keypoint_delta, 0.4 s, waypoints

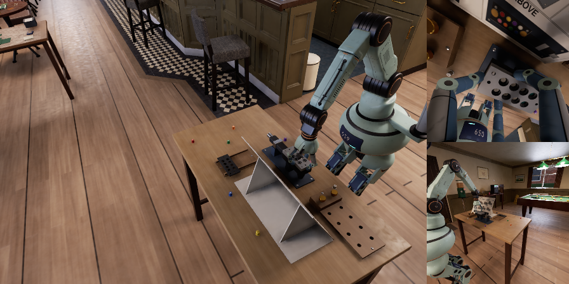R 315 897 823, -1 100 1, -44 -2 90, 60, tips 0 -34 146, 34 20 147, -34 20 146. Base. Camera 1003, -5 67 74, 100 8 0

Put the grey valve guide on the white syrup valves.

R500501500498500504502499496t500499500i501500500m499500500
